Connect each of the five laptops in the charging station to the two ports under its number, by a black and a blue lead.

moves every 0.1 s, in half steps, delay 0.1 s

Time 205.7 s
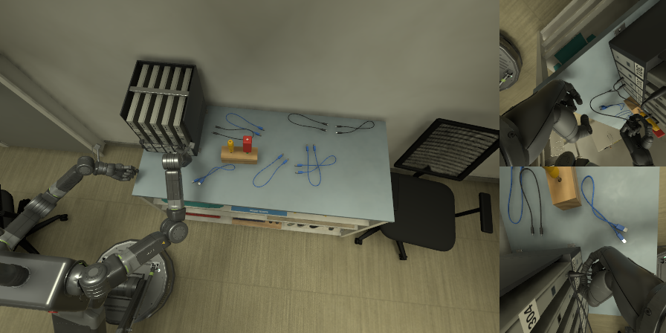C569 R416806386460548578550583475000t516541605i520555608m507545562r490543556l478542551e418801288 L362814364600499497499400492012t517472606i518434607m506457574r490460566l479461559e254815317

R497494480t503510494i501489493
Rt502507497i500492496
R497498496t502504498i499495497
hold
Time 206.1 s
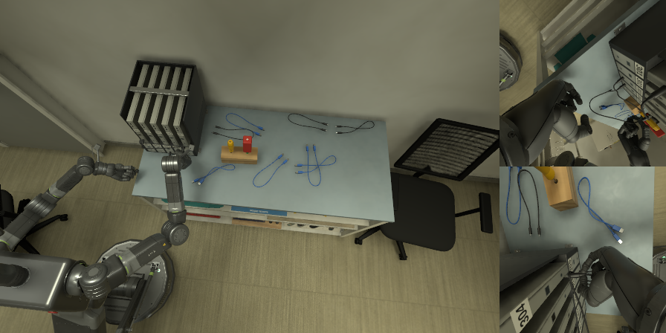C569 R416805384460548578550583475000t516541606i519555608m507545562r490543556l478542551e419801286 L361814364600499497499400492012t517472606i518434607m506457574r490460566l479461559e254815317

Ri501495497
R496496495
R486496488
R475498482501498498500
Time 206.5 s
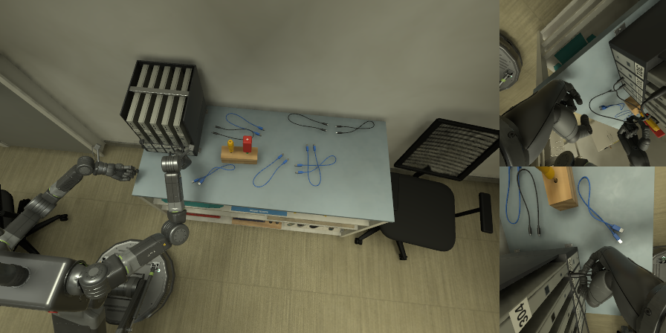C569 R415805384459548578550583475000t516540606i519555608m507545562r490543556l478542551e419802286 L362814364600499497499400492012t517472606i518434607m506457574r490460566l479461559e254815317

R468498476499490493500
R470498475499478488500
R480496478497460480500
R492498482496446473500
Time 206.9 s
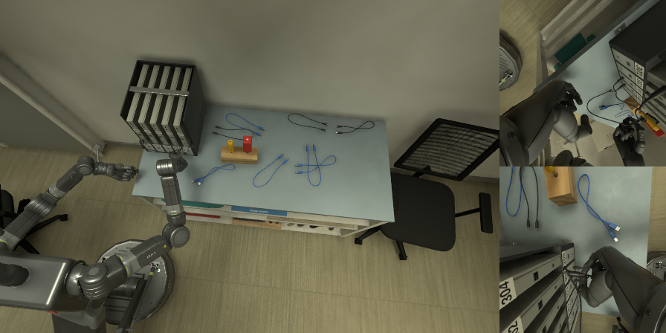C569 R410806380453552572558579481000t516540606i519555608m507545562r490543556l478542551e420803284 L362814364600499497499400492012t517472606i518434607m506457574r490460566l479461559e254815317

R497498485495438468500
R497498485496434466500
R495498484496434466500
R495498484496434466500
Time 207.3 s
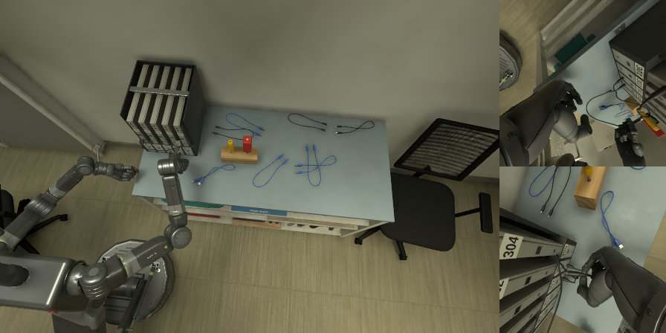C569 R409807376440565547576564508000t516540606i519555608m507545562r490543556l478542551e423799283 L362814364600499497499400492012t517472606i518434607m506457574r490460566l479461559e254815317

R495498484496434466500
R492498485496432466500e511474501
R492498485496434466500
R492496485496434466500
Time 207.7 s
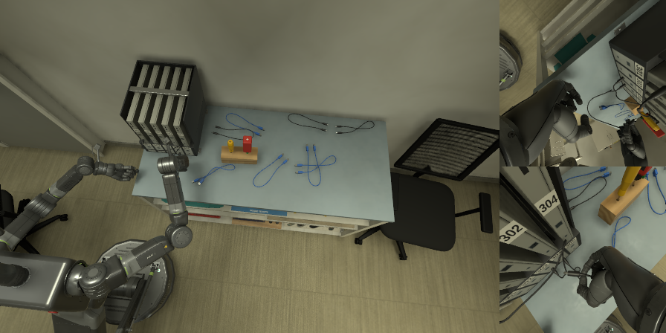C569 R408807372442580519578547541000t516540606i519555608m507545562r490543556l478542551e425794283 L362814364600499497499400492012t517472606i518434607m506457574r490460566l479461559e254815317

R490498485497434464500
R488498484496434466500
R489500483496434466500
R492498482496436469500
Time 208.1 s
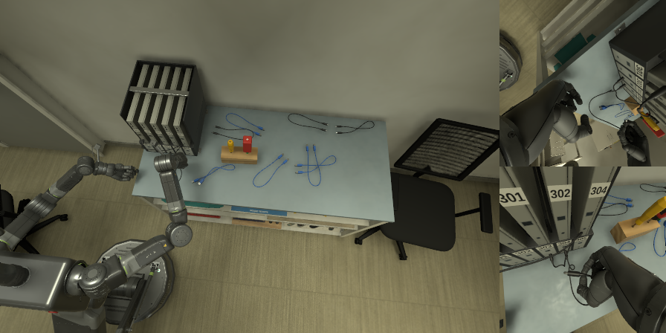C569 R407808368462592491559531574000t516540606i519555608m507545562r490543556l478542551e425791284 L362814364600499497499400492012t517472606i518434607m506457574r490460566l479461559e254815317

R501496480497446471500
R513490480498460478500
R528486481499478488500
R535484480500490496500
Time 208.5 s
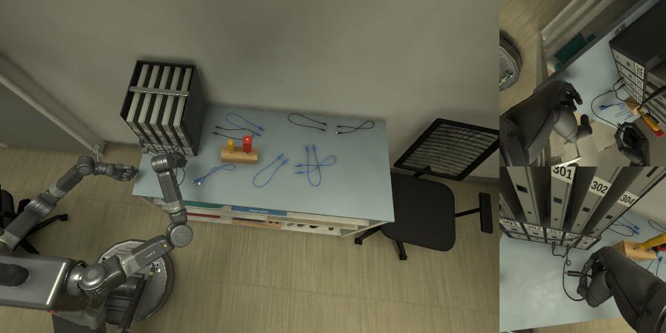C569 R410807365477596483544526586000t516540606i519555608m507545562r490543556l478542551e427789282 L361814364600499497499400492012t517472606i518434607m506457574r490460566l479461559e254815317

R539482482
R539482482
R541482483
R541482483
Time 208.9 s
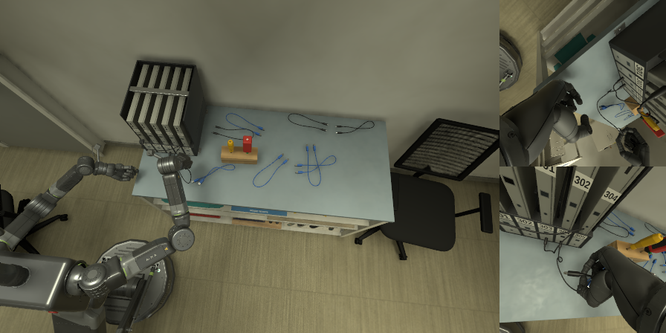C569 R419804361477596483543526586000t516540606i519555608m507545562r490543556l478542551e430787279 L362814364600499497499400492012t517472606i518434607m506457574r490460566l479461559e254815317

R536484483
R531486485
R519490490
hold
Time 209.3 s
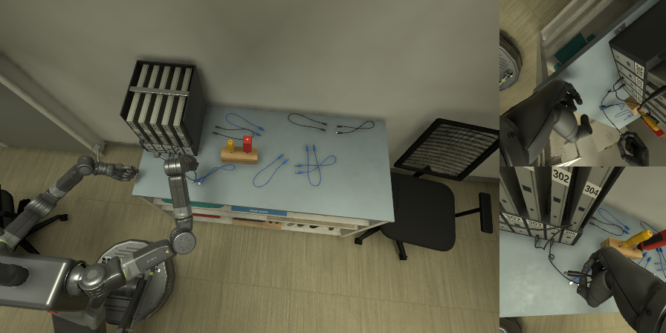C569 R424803359477596483543526586000t516540606i519555608m507545562r490543556l478542551e431785276 L362814364600499497499400492012t517472606i518434607m506457574r490460566l479461559e254815317

hold
hold
R496496498
L500496500507504504500t499504500i499496500
L504492505519508508500
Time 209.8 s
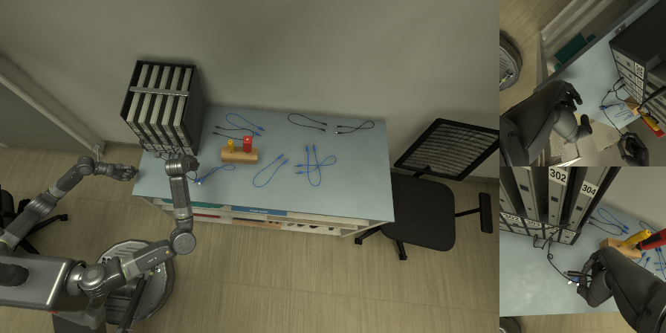C569 R424802359477596483543526586000t516540606i519555608m507545562r490543556l478542551e431785276 L362814364600501496500401489015t517474606i517432607m506457574r490460566l479461559e254815318

L511486513536514513500t500504500
L517482518551520518500
L521478520558524522500
L521476520564526525500
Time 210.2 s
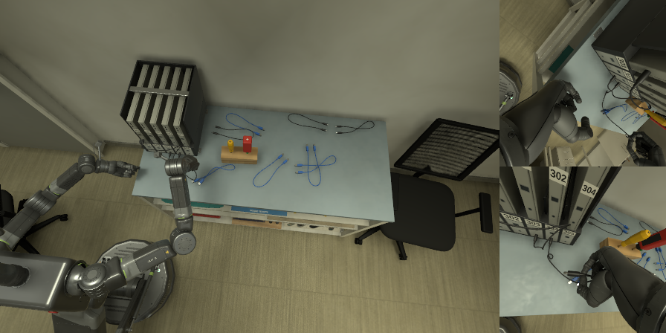C569 R424802359477596483543526586000t516540606i519555608m507545562r490543556l478542551e431785276 L365812367598516485508410457018t517476606i517430607m506457574r490460566l479461559e257808321

L521476520564524525500
L523476521565524523500
L524478519565526523500e520452518
L522478518566526526500
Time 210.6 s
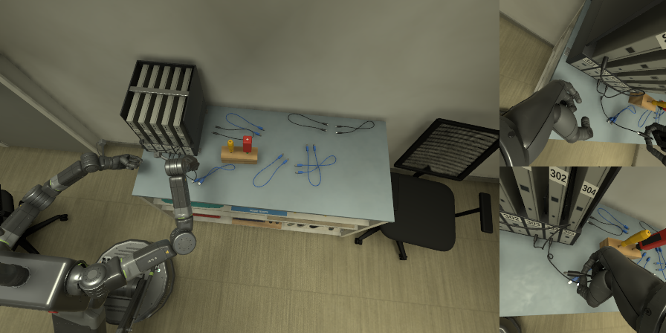C569 R424802359477596483543526586000t516540606i519555608m507545562r490543556l478542551e431785276 L369809371591536481510434426018t517476606i517430607m506457574r490460566l479461559e261799325

L522476518566526526500
L523476517565524523500
L523478517565524523500e513446514
L524478515565524523500e509432516
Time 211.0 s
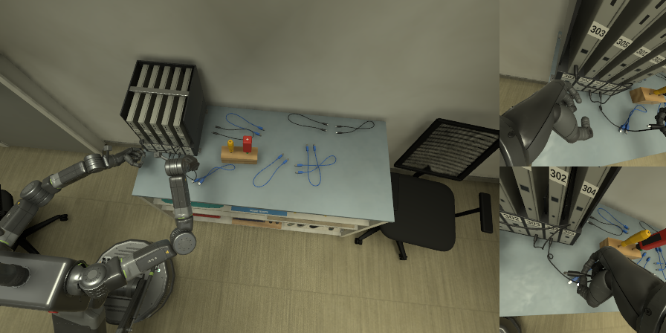C569 R424802359477596483543526586000t516540606i519555608m507545562r490543556l478542551e431785276 L374807375579560488502477403018t517476606i517430607m506457574r490460566l479461559e264791327

L523478517565526523500e508416518
L526472516566528521500e514422512
L533464520566530524500
L538458518568532525500i499494501
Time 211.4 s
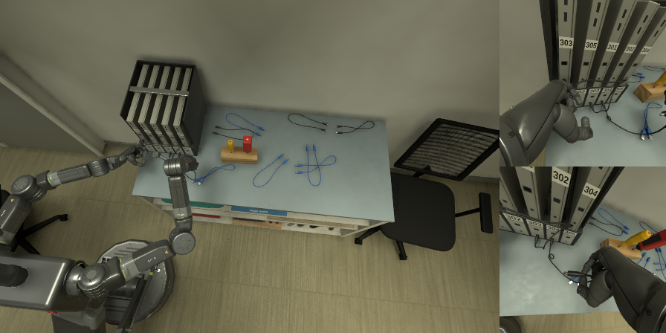C569 R424802360477596483543526586000t516540606i519555608m507545562r490543556l478542551e431786276 L376805380568573505489516402017t517476606i517432607m507457574r490460566l479461559e264779330

L543450509572534527500i499493501
L532468508571532529500
L530478512564530525500m499498502
L532494517554526522500r499499502
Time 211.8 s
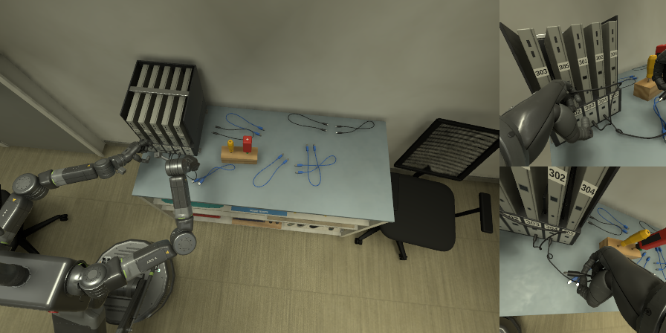C569 R425802359477596483543526586000t516540606i519555608m507545562r490543556l478542551e432785276 L382802383558578525467550420019t517477606i516427608m507457574r491461564l479461559e269776329

L536510517539520516500i500501500
L538518514524514510500
L536522510i501502500
L533522506i501503500
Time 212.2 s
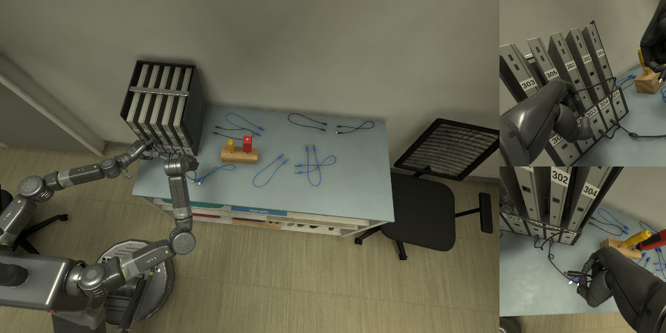C569 R424802359477596483543525586000t516540606i519555608m507545562r490543556l478542551e431785276 L386806387555576535461560430019t517477606i517428608m506457574r491462563l479462558e276779327

L530518503m499498502l500499502
L527514501i500502499r499497505
Lr499496505l501499503
L522508496496510503500r499496506
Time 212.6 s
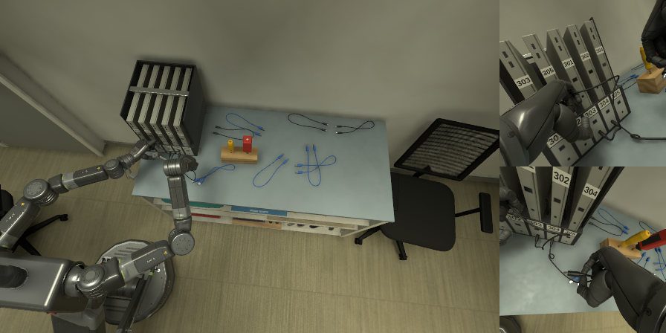C569 R423802359477596483543525586000t516540606i519555608m507545562r490543556l478542551e431785276 L387807388555575536463561430018t517477606i517430607m506457574r491461564l479462558e278781325

Li500501500r498496506l501498504
Lr498496505
Lt500497500i500503500m499499501r499497503l500499502
Lt500495500i500505500r500499501l500500501
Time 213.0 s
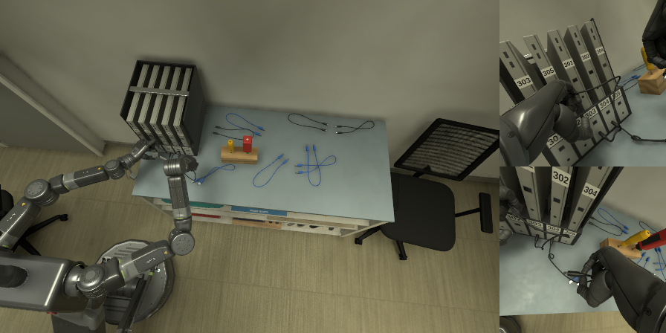C569 R424802359477596483543525586000t516540606i519555608m507545562r490543556l478542551e431786276 L387807388555575537464562430016t517475606i517431608m506457574r490460565l479461559e278782325

Lm500500501
Li500505500m500500501
Lt500498500i500505500m500499501l500499502
Li500505500
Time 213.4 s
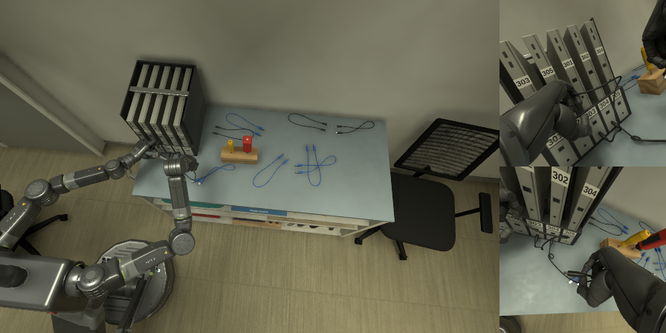C569 R424802359477596483543525586000t516540606i519555608m507545562r490543556l478542551e431785276 L387807388555575537464561430009t517471606i517436608m507458573r491461564l478462557e279782325

Lt501498500i501505500
Lt500497500i500500499
Lt500497500
Lt500497500
Lt500497500
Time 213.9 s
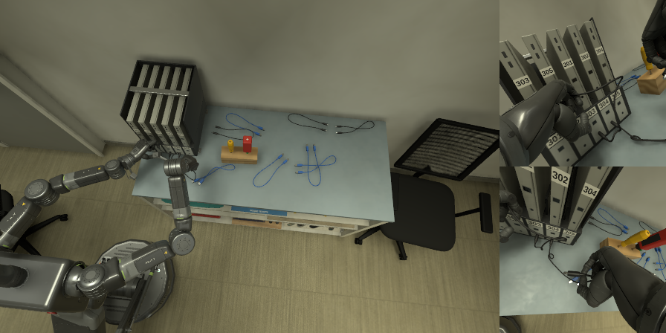C569 R424802359477596483543525586000t516540606i519555608m507545562r490543556l478542551e431785276 L387807388555575537463561430005t517466607i518436607m507457573r491461564l478462557e279782325

Lt500497500
Lt500497500
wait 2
Lt500499500
Lt500499500
Lt500502499
Lt500501499i500502500m499499500r499498502l501499502
Lt500501500m499499501
Lt500498500i500505500
